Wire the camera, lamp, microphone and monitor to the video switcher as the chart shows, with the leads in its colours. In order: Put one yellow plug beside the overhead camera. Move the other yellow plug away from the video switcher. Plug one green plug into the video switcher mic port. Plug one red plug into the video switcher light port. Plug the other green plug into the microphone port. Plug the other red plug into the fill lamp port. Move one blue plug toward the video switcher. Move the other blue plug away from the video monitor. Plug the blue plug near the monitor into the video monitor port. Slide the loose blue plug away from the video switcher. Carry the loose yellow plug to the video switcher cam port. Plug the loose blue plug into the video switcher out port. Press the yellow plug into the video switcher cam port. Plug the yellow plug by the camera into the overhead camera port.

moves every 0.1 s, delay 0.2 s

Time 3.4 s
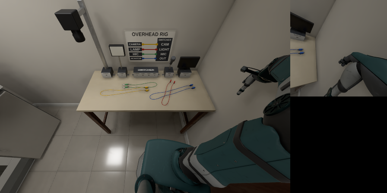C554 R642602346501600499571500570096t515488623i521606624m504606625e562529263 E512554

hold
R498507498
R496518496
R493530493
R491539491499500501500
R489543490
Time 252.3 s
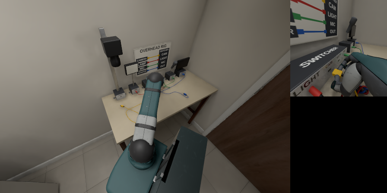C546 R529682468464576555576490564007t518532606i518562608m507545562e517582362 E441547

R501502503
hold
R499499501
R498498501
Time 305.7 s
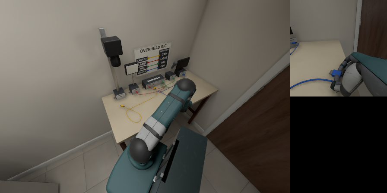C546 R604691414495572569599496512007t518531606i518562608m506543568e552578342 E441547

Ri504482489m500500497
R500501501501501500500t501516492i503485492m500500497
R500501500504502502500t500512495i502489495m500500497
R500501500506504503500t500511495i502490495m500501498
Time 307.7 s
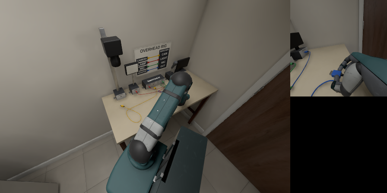C546 R591673426488565575599499516008t518531607i518562609m506545562e542567342 E441547

R464491536499491500500
R463497535499491500500
R463502535500492500500t501511495
R463506534500492500500
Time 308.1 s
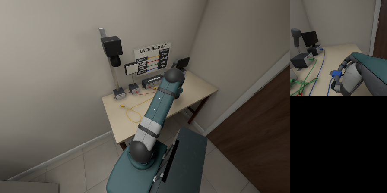C546 R575669441479566572596499529008t518531607i518562609m506545563e535567346 E441547

R463510534499492500500
R463511534499492500500t501514494i502487493
R465512532499492500500t501511495i502489494
R470512529500494500500t501514494i503487493
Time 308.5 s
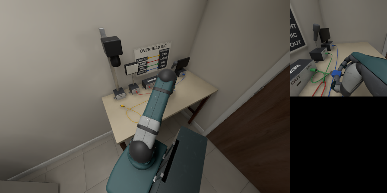C546 R557673457469567567591500542007t518531607i518562609m506546563e529573353 E441547

R477512527500495500500t501516492i503485491
R482513524500496500500t502517491i503484490
R487512520500497500500t502519490i503482489
R493508512t503521488i504480487
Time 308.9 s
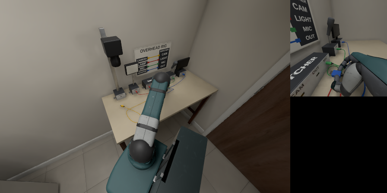C546 R548678467465568565588500548007t518531607i518562609m506546563e525581359 E441547

Rt502519489i501482488
Rt502515492i501485491m500500499
Rt501511494i502489494
R499500500t500510495
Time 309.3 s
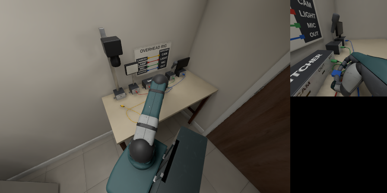C546 R547680470464568564587500549007t519531607i518562609m506545562e524584361 E441547

hold
Ri501490495m500500501
hold
R500500501
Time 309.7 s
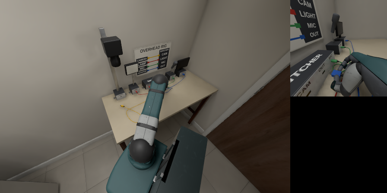C546 R546680470464568564587500549008t518531607i518561608m506545562e524584361 E441547

R497502506500499500500
R493504511500498499500
R494504511
R496503508500499500500
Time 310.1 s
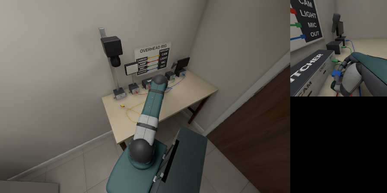C546 R545681473463568564587500550008t518531607i518561609m506546563e523587362 E441547

R498501504
hold
hold
hold
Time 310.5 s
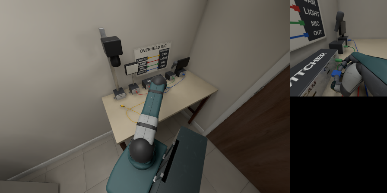C546 R544682475463568563586500551008t518531607i518561609m506546563e523589363 E441547

hold
R499499502
R498499504
R499501505
R500502504
R500502502500500500500
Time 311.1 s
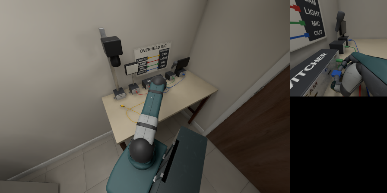C546 R543682476463568563586500551008t518531607i518561609m506546563e522590363 E441547

R500501502t501512494i502489494
R499499502t501514493i502487493
R498498502t502516492i503486492
R498499503t502518491i503484491
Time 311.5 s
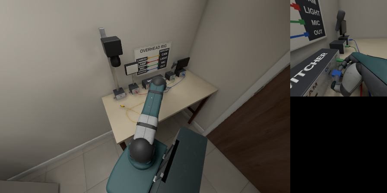C546 R543682477462568563586500551008t518531607i518561608m506546563e522590364 E441547

R499501504t502519489i504482489
R498500504t502521489i502480488
R498500502t503519490i499482488
R499500502i503481488
